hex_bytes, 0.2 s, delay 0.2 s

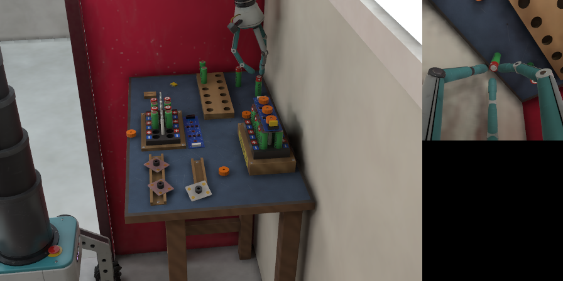R 132 714 1477, 21 98 3, -43 7 90, 21, tips 0 -17 199, 15 9 200, -14 8 199. Camera 804, 0 55 84, 100 1 0

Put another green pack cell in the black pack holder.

7F97FF82F800800800D8C8007DA80D82A80F8017D6819801
